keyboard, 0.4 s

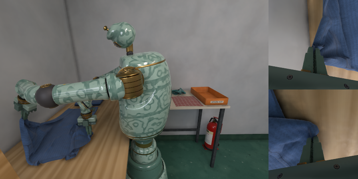R -322 527 721, 0 100 -4, 100 0 5, 3. L -661 357 661, -44 89 12, 83 46 -31, 4. Base. Camera 1357, -1 31 95, 100 4 0

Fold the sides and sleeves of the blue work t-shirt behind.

R> a7 f6 s2 z2
